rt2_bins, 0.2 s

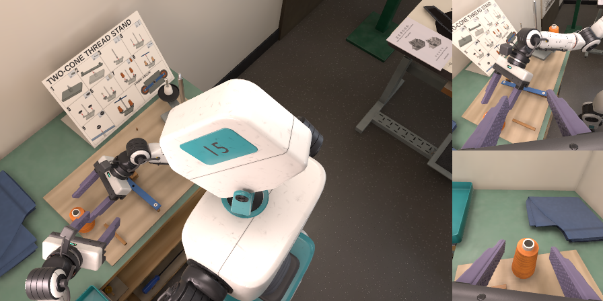R 525 158 135, 35 74 -57, 91 -42 1, 82. L 376 183 305, 28 -70 -66, -93 -36 -1, 70. Base. Camera -78 318 1334, 25 -41 -88, -84 -54 1

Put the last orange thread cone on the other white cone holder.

0 131 133 120 128 128 128 92 128 128 128 128 128 128 116 128 128 128
